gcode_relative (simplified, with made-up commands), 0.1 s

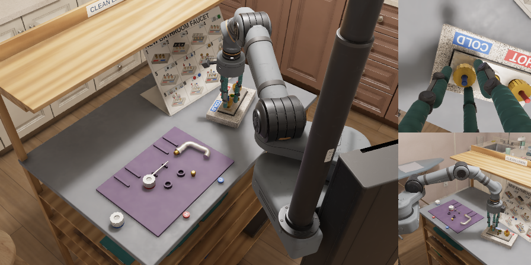R 631 50 81, 0 0 -100, 95 31 0, 43. Base. Camera -472 540 1072, 68 -23 -70, -32 -95 0

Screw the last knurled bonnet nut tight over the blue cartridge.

G91 G1 X-0.1 Y0.0 Z-0.6 A-0.1 B-0.3 C11.5 S42.9
